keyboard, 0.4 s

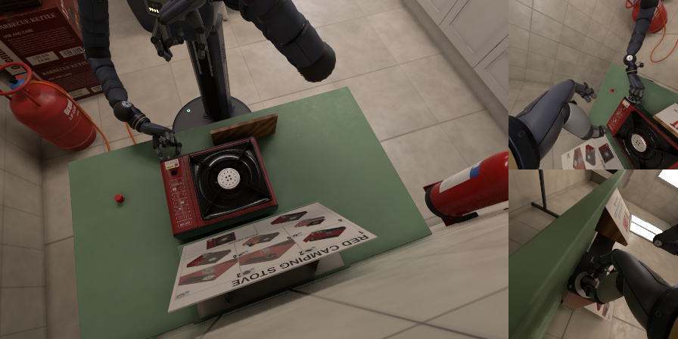R -293 854 401, 29 26 -92, 96 0 30, 22, tips 15 29 124, 23 65 125, 6 66 125, -10 40 67, -21 39 60. L -159 469 486, 1 91 -42, 100 0 3, 60, tips 15 -9 124, 24 -84 125, 6 -85 125, -10 -40 66, -21 -39 60. Base. Camera 902, 1 92 38, 100 -1 0

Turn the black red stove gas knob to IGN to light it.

R> s1 x4 thumb 0 3 0 index 0 -4 0 middle 0 -3 0
